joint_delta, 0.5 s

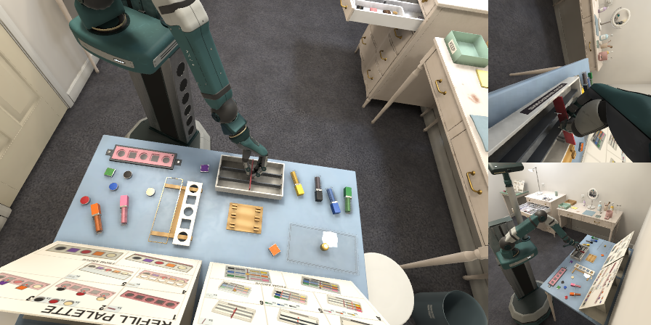R joints -77 55 96 -16 -54, 227 623 844, 54 19 -82, -45 89 -10, 0, tips 15 39 125, 21 53 125, 4 51 125. Torso joints 679. Base. Camera 597 701 1599, -46 -14 -88, -43 90 9

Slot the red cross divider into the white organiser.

R500510496494500500t500512496i499493497m501493496 B500500500
